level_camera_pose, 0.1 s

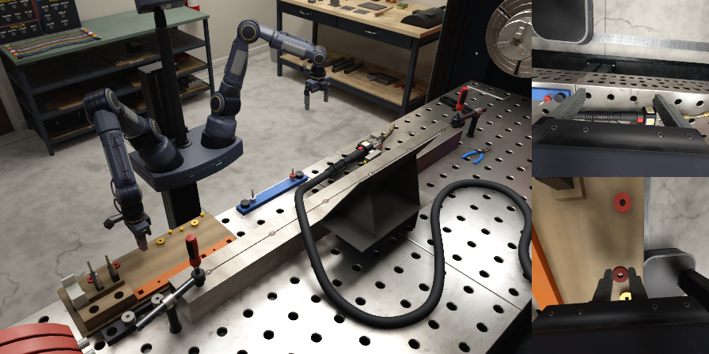R -462 1077 1083, 0 100 -1, -65 0 76, 24. L 210 889 1779, 0 100 0, 77 0 64, 110. Base. Camera 1988, -1 59 81, 100 2 0
R385769521500600499435500576024 L553722695500600500577500564110 B500500500

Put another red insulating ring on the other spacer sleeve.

R394767528500600500435500576000
